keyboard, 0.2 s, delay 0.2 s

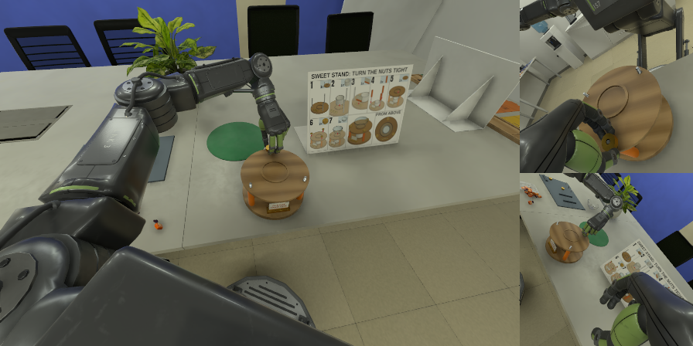R 437 166 191, 1 100 -3, -63 3 77, 36, tips 15 21 125, 23 72 125, 6 73 125, -10 40 66, -22 39 60. L 32 382 426, 1 100 -1, -47 1 88, 19, tips 17 -30 124, 24 -64 126, 6 -64 126, -10 -42 56, -22 -42 51. Base. Head 20 50. Camera 510, 0 77 64, 100 0 0

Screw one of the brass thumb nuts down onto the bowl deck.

L> d1 e3 x15
